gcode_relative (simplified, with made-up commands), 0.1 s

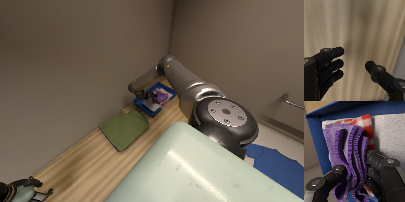R 511 -557 821, 0 -71 -70, 0 70 -71, 8, tips 0 -14 146, 23 8 147, 0 12 147, -23 8 147. L 469 263 903, 14 0 -99, 99 -1 14, 36, tips 0 28 145, 23 -26 147, 0 -26 146, -23 -26 147. Base. Head -48 48. Camera 108 -59 1495, 44 -50 -75, -74 -67 0

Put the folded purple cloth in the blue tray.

T1 G91 G1 X0.0 Y0.0 Z0.0 A0.0 B0.0 C0.0 S0.0
T1 M100 (thumb) 0.0 -3.3 -0.1
T1 M100 (index) 0.0 3.0 -0.3
T1 M100 (middle) 0.0 5.3 1.6
T1 M100 (ring) 0.0 2.7 0.6
T2 G91 G1 X0.0 Y0.0 Z0.0 A0.0 B0.0 C0.0 S36.1
